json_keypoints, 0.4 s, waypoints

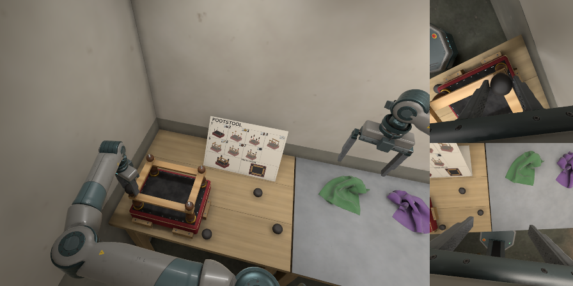R 602 32 516, 0 0 -100, 0 -100 0, 128. L 281 823 253, 0 0 -100, 10 100 0, 56. Base. Camera -44 301 1176, 59 25 -76, 42 -91 3
{"right": {"points": [602.8, 32.0, 635.9, 602.5, 105.8, 515.7, 602.5, -42.2, 516.0]}, "left": {"points": [281.1, 823.5, 373.4, 284.8, 861.1, 253.4, 277.2, 785.4, 253.5]}, "base": [0.0, 0.0, 0.000]}

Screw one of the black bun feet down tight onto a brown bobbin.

{"right": {"points": [602.8, 31.9, 635.9, 602.6, 105.8, 515.8, 602.5, -42.2, 516.0]}, "left": {"points": [281.5, 822.4, 373.4, 284.2, 840.0, 253.3, 278.4, 804.3, 253.4]}, "base": [0.0, -0.1, 0.000]}
